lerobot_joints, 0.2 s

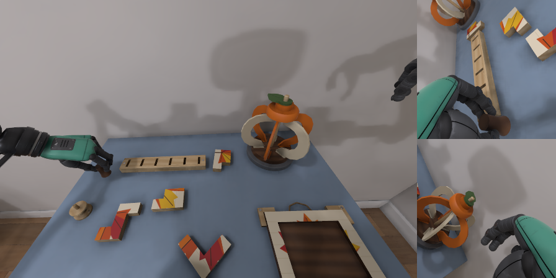R joints 145 91 -99 125 104 -64 -11, 473 -270 276, 33 0 -94, 67 71 23, 55, tips 15 11 124, 23 82 125, 6 81 126, -10 40 66, -21 39 60. L joints 136 116 -117 118 109 -69 -69, 402 411 61, 23 7 -97, -41 91 -4, 16, tips 15 -32 124, 24 -63 125, 6 -61 125, -10 -40 59, -21 -40 53. Torso joints 149. Base. Head 12 28. Camera 199 19 412, 72 18 -67, 20 -98 -5
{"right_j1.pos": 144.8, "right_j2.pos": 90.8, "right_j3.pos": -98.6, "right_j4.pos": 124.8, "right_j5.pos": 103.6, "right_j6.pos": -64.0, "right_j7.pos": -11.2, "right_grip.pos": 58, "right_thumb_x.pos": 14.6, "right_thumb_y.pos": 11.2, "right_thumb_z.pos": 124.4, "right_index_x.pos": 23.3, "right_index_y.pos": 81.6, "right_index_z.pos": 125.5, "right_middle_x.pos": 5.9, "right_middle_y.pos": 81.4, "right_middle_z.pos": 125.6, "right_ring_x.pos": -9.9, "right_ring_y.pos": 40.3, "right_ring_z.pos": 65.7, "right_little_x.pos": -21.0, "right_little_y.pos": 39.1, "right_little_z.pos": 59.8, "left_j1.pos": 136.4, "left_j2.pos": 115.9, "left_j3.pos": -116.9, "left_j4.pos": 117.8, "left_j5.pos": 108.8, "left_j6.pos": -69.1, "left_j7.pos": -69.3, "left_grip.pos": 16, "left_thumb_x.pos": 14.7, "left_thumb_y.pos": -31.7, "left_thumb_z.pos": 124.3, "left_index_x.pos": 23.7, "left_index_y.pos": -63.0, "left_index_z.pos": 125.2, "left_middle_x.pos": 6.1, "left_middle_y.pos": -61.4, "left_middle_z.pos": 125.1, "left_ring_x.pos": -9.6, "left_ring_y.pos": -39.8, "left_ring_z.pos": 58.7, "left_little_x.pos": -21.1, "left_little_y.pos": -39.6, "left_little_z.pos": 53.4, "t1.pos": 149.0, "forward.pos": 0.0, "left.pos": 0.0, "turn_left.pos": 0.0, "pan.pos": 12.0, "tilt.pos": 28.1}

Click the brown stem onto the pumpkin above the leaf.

{"right_j1.pos": 145.0, "right_j2.pos": 90.7, "right_j3.pos": -98.5, "right_j4.pos": 124.7, "right_j5.pos": 103.7, "right_j6.pos": -64.2, "right_j7.pos": -11.1, "right_grip.pos": 58, "right_thumb_x.pos": 14.7, "right_thumb_y.pos": 11.3, "right_thumb_z.pos": 124.5, "right_index_x.pos": 23.3, "right_index_y.pos": 81.7, "right_index_z.pos": 125.5, "right_middle_x.pos": 5.8, "right_middle_y.pos": 81.4, "right_middle_z.pos": 125.5, "right_ring_x.pos": -9.9, "right_ring_y.pos": 40.1, "right_ring_z.pos": 65.2, "right_little_x.pos": -20.7, "right_little_y.pos": 39.1, "right_little_z.pos": 59.9, "left_j1.pos": 137.9, "left_j2.pos": 109.8, "left_j3.pos": -116.8, "left_j4.pos": 123.6, "left_j5.pos": 107.1, "left_j6.pos": -65.6, "left_j7.pos": -57.6, "left_grip.pos": 1, "left_thumb_x.pos": 15.6, "left_thumb_y.pos": -40.8, "left_thumb_z.pos": 122.0, "left_index_x.pos": 22.8, "left_index_y.pos": -58.2, "left_index_z.pos": 123.8, "left_middle_x.pos": 6.1, "left_middle_y.pos": -58.3, "left_middle_z.pos": 124.1, "left_ring_x.pos": -9.7, "left_ring_y.pos": -40.8, "left_ring_z.pos": 57.6, "left_little_x.pos": -20.8, "left_little_y.pos": -40.0, "left_little_z.pos": 52.7, "t1.pos": 147.9, "forward.pos": -0.2, "left.pos": 0.1, "turn_left.pos": 0.0, "pan.pos": 12.0, "tilt.pos": 28.1}
